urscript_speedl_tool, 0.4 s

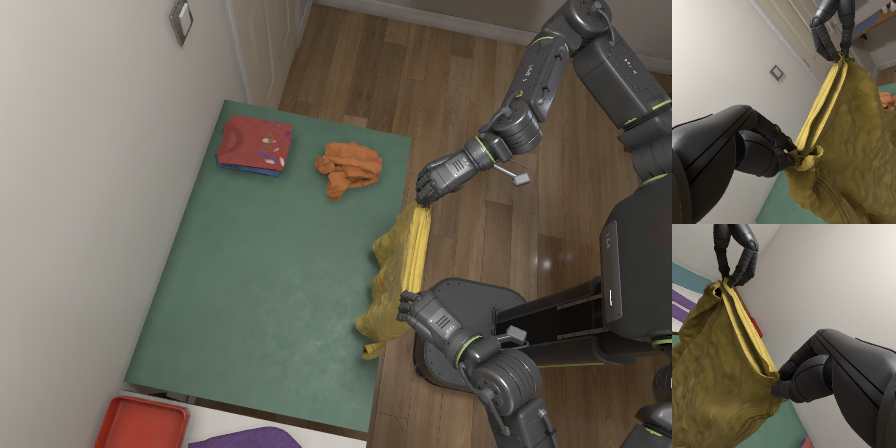R 226 712 322, -27 95 -15, -83 -31 -46, 1, tips 10 32 105, 14 45 106, 4 46 107, -11 39 103, -23 40 92. L 187 713 120, -20 95 24, 60 31 -74, 0, tips 11 -37 104, 20 -47 106, 3 -49 105, -10 -39 101, -24 -42 91. Base. Camera 1155, 6 93 36, 100 -7 0

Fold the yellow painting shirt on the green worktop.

speedl(in_tool([0.000, -0.020, 0.049, 0.00, 0.00, 0.00]), a=5) # right
rq_move(255) # right
set_thumb([0.000, 0.000, 0.000]) # right
set_index([0.000, 0.000, 0.000]) # right
set_middle([0.000, 0.000, 0.000]) # right
set_ring([0.000, 0.000, 0.000]) # right
set_little([0.000, 0.000, 0.000]) # right
speedl(in_tool([0.004, 0.014, 0.049, 0.00, 0.00, 0.00]), a=5) # left
rq_move(255) # left
set_thumb([0.000, 0.000, 0.000]) # left
set_index([0.000, 0.000, 0.000]) # left
set_middle([0.000, 0.000, 0.000]) # left
set_ring([0.000, 0.000, 0.000]) # left
set_little([0.000, 0.000, 0.000]) # left
set_base([0.000, 0.000, 0.000])
